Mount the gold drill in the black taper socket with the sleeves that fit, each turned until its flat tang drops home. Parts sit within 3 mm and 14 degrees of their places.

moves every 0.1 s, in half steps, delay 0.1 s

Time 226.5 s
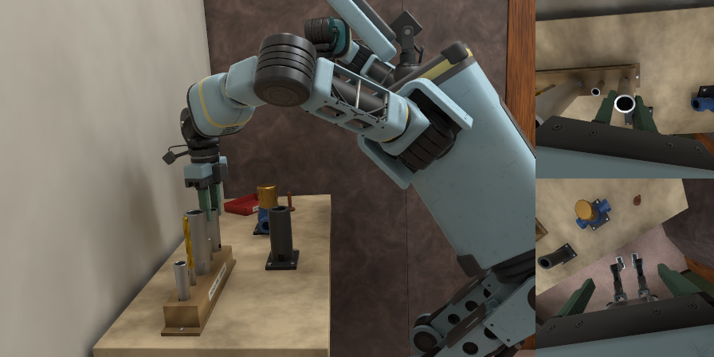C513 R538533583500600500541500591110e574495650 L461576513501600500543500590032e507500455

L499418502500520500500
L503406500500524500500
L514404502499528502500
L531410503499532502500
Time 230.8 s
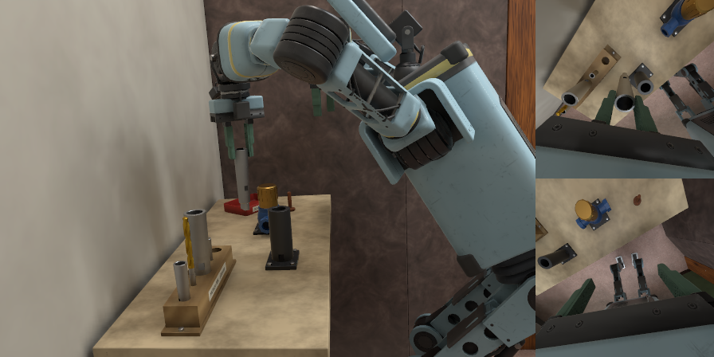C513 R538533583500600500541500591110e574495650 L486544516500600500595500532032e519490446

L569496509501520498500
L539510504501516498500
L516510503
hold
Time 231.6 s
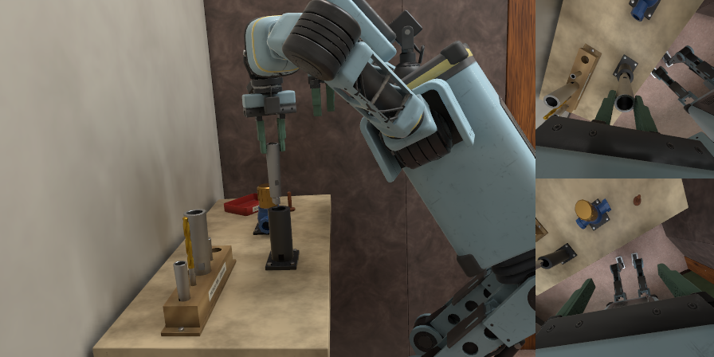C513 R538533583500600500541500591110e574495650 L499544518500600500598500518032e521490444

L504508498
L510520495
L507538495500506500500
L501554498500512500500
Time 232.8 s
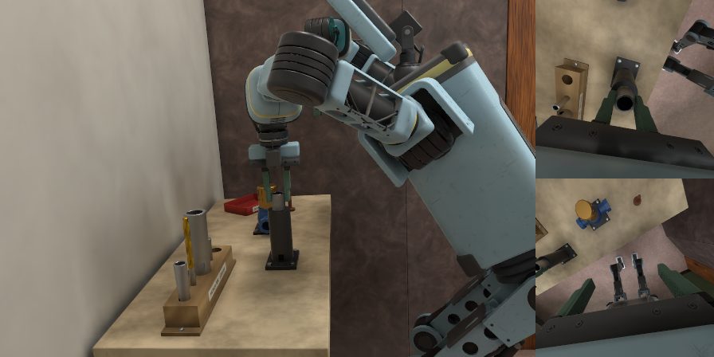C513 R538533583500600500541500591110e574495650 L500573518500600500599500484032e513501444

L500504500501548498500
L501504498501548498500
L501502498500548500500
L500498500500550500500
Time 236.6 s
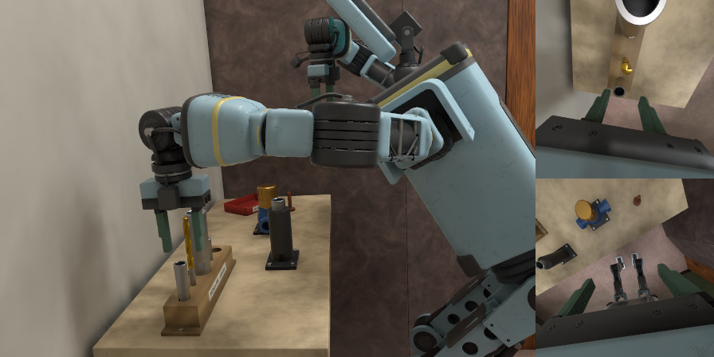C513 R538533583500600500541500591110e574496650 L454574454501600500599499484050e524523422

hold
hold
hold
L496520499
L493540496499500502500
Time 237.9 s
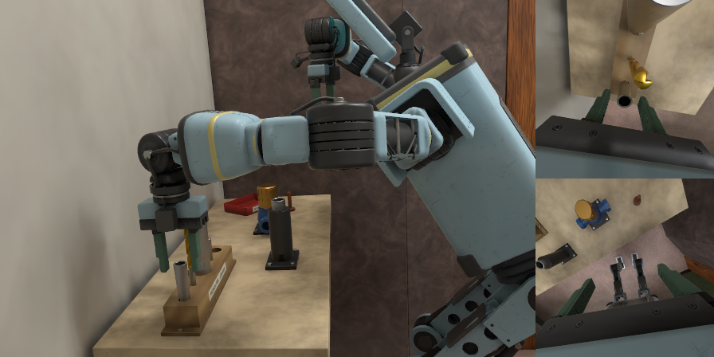C513 R538533583500600500541500591110e574496650 L453584453500600500599500484034e523525422

L500500500500500500466
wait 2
L500496500
L500472500e500498500
L499444502e503492500
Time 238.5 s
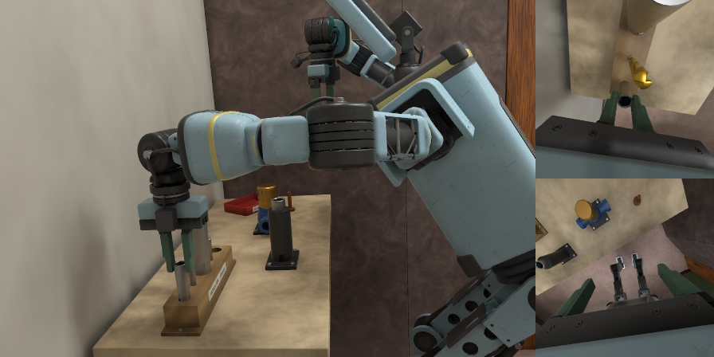C513 R538533583500600500541500591110e574495650 L453583453500600500599500484024e523525422

L500416503e498480506
L506400508
L520404528
L536420550
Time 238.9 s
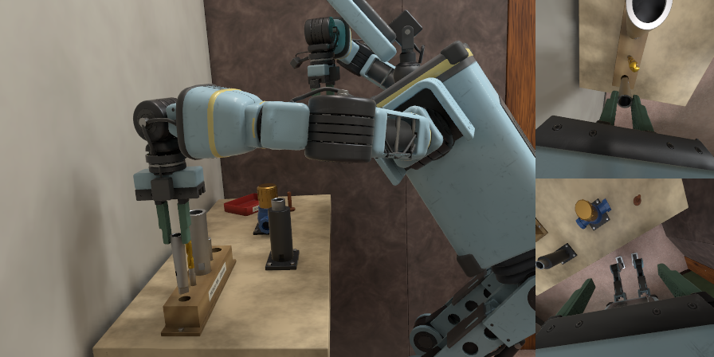C513 R538533583500600500541500591110e574495650 L454565454500600500599500484024e523520423

L550446567
L558464579
L561474585
L563478586
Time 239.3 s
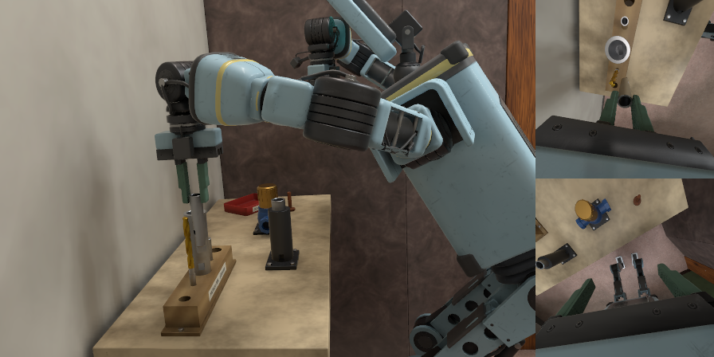C513 R538533583500600500541500591110e574495650 L465554469499600499599500484024e524515424

L566478586
L566478586
L563478586
L563476586
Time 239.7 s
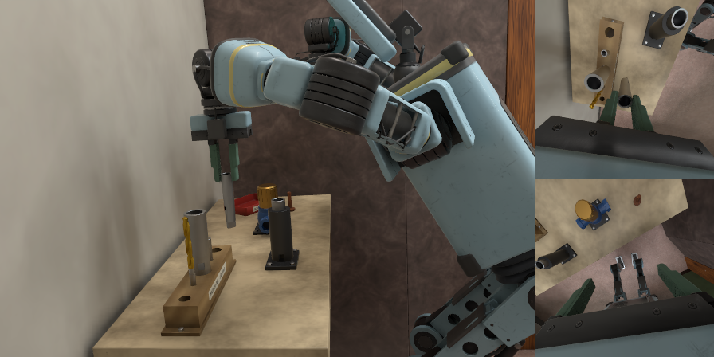C513 R538533583500600500541500591110e574495650 L478549488500600499599500484024e523507428

L563476586e489454538
L563476586
L561478585
L560482581
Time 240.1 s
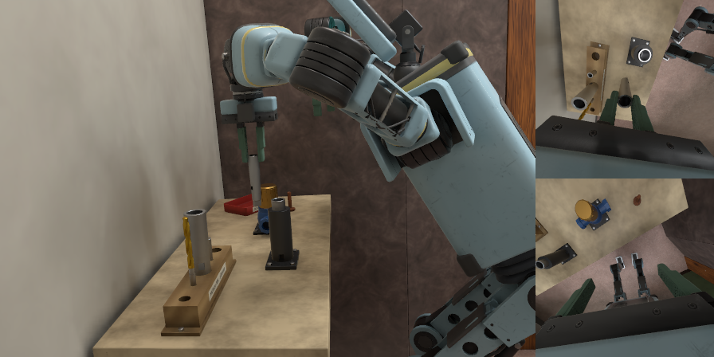C513 R538533583500600500541500591110e574495650 L492544506499600499599500484024e521496437

L546496563
L527510539
L511512518
L503504505
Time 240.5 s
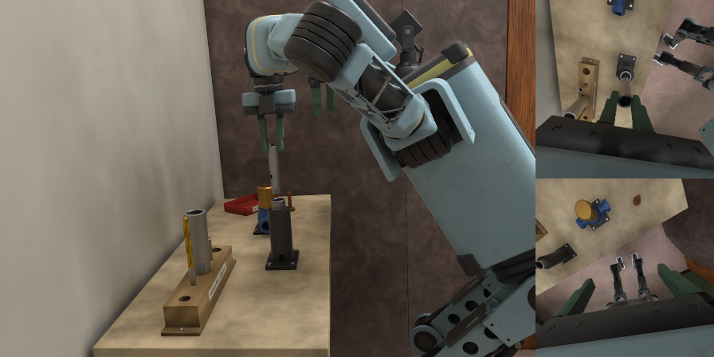C513 R538533583500600500541500591110e574495650 L500544517500600499599500484024e521491444

hold
hold
hold
L498514499
L498532499500498500500
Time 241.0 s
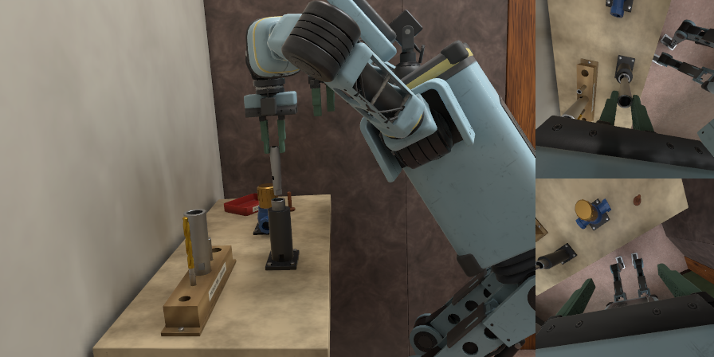C513 R538533583500600500541500591110e574495650 L500544518500600500599500484024e520491444

L498554499500488500500
L500570500500478500500
L500578500500474500500
L501576498500474500500
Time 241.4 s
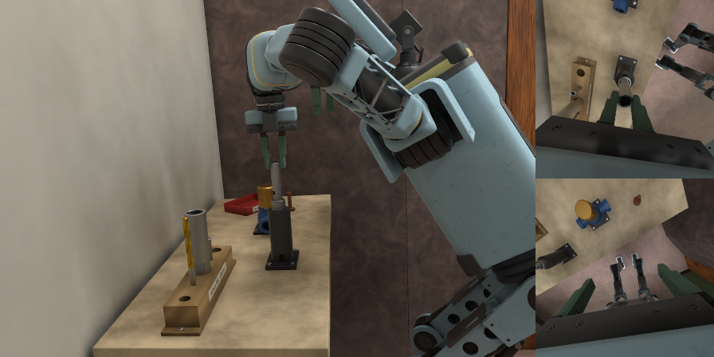C513 R538533583500600500541500591110e574495650 L500557518500600500600500494024e518494444

L501558498500478500500
L502536501500482500500
L502516501500474500500
L501508498500460500500e500502500
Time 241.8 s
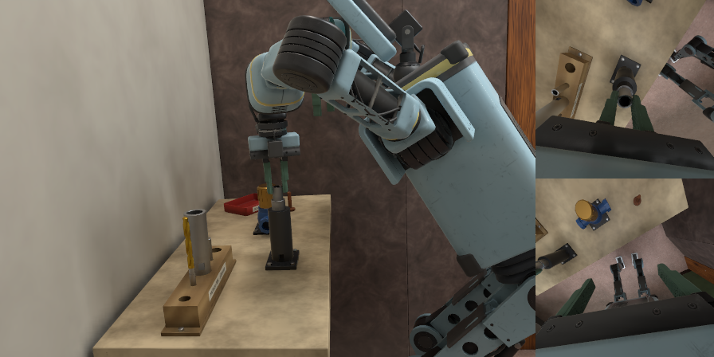C513 R538533583500600500541500591110e574495650 L500568518499600500599501511024e516495445

L500508500500454500500
L500508500501454498500
L501508498501464498500
L501508498498476499500
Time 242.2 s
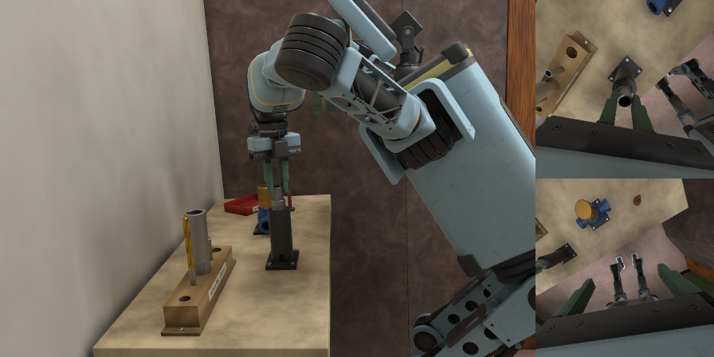C513 R538533583500600500541500591110e574495650 L500568518499600500591500542024e517494445

L501508498498482499500
L501508498498484499500
L501508498500484500500
L501508498500482500500
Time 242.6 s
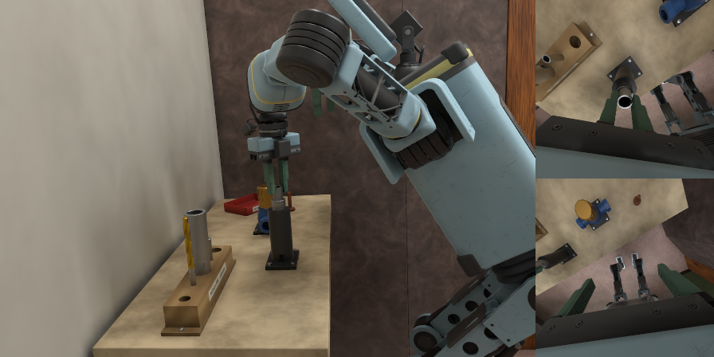C513 R538533583500600500541500591110e574495650 L500568518499600500584501554024e517493445

L501508498498470499500
L500506500500460497500
L499498502500462500500
L500496500500468500500
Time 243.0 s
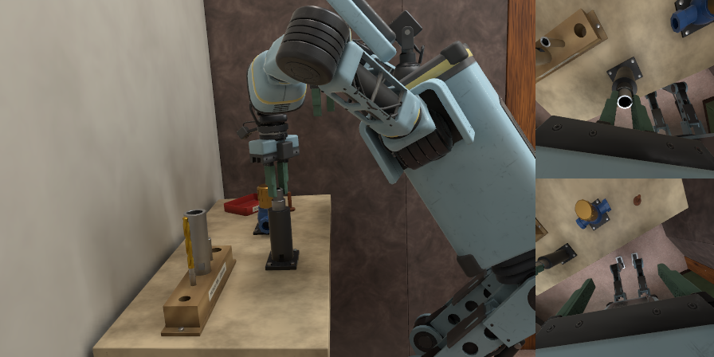C513 R538533583500600500541500591110e574495650 L500569518500600500570500571024e518491447

L501498498500508500500
hold
L500500500
hold
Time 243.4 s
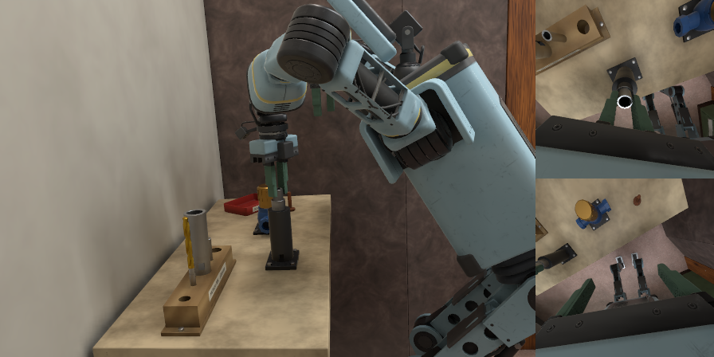C513 R538533583500600500541500591110e574495650 L500569517500600500571500571024e518492446

hold
L500502500500502500500
L500508500501504498500
L500510500501506498500
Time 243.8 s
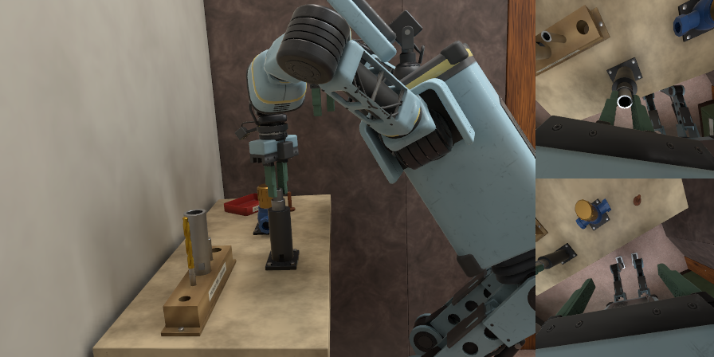C513 R538533583500600500541500591110e574495650 L500570517500600500571500570024e517492446

L500508500500506500500
hold
L502504501500500500525
hold
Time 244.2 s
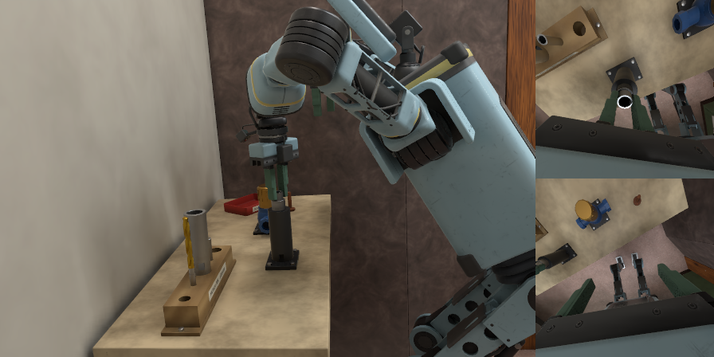C513 R538533583500600500541500591110e574495650 L500571518500600500573500568024e517492447

hold
hold
L500496500500502500500
L498472499500508500500
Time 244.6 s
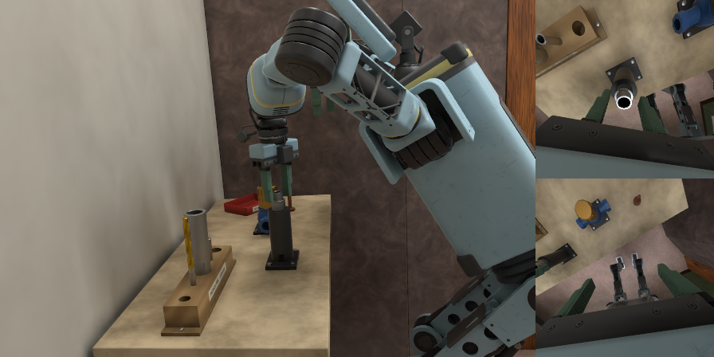C513 R538533583500600500541500591110e574495650 L500571518500600500573500568049e517492447

L493450496500516500500
L469448487500528500500
L440464475500538500497
L421498466500538500500
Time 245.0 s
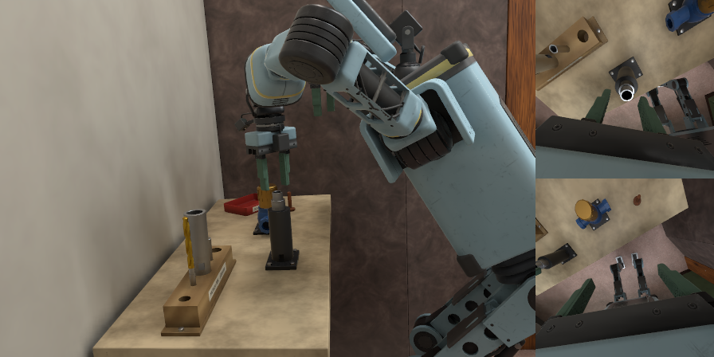C513 R538533583500600500541500591110e574495650 L496562516500600500583500556047e519494443

L412534461500532500500
L411550460500530500500
L412552461500530500497
L415552461499528502500
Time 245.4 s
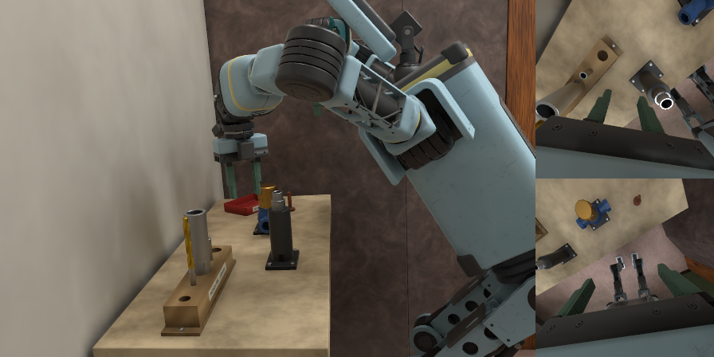C513 R538533583500600500541500591110e574495650 L477568507501600500594499534043e514502442

L416550462500528503500
L431540469500522503500
L452528479499516502500
L474514491
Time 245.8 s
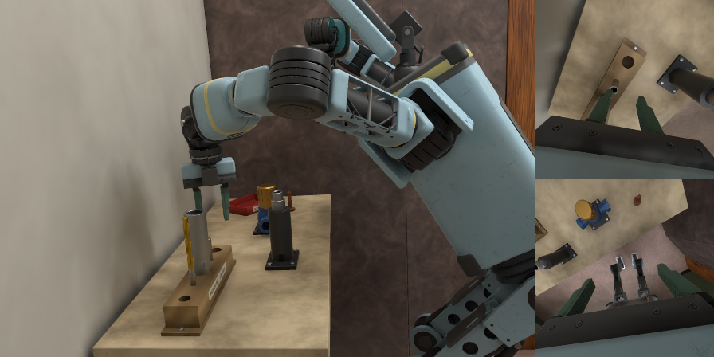C513 R538533583500600500541500591110e574495650 L461578500501600500599499517043e510507443

hold
L500500500502500501500
hold
hold
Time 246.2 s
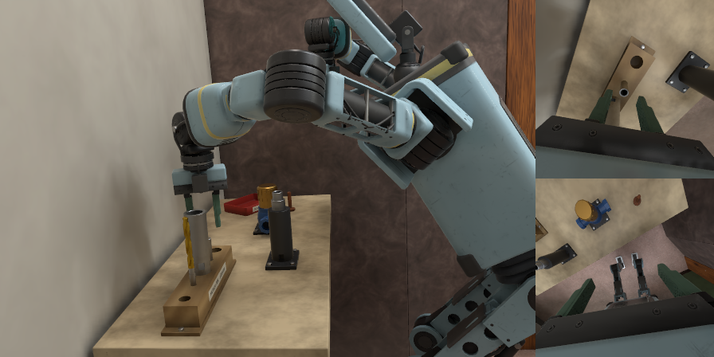C513 R538533583500600500541500591110e574495650 L459579499500600500599500514043e510507443

hold
L500520500
L500538497
L501546496
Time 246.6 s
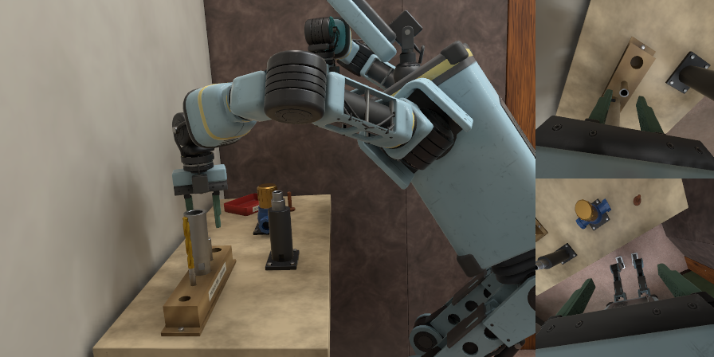C513 R538533583500600500541500591110e574495650 L459582499500600500599500514043e509509443

L500538497
L500522500
L500506500
L500500500
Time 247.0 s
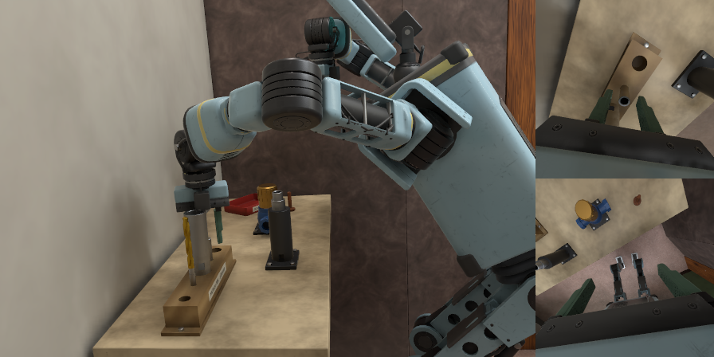C513 R538533583500600500541500591110e574495650 L459588498500600500599500514043e508510444

L500500500500500500460
L500500500500500500460
L500500500500500500460
L500500500500500500473
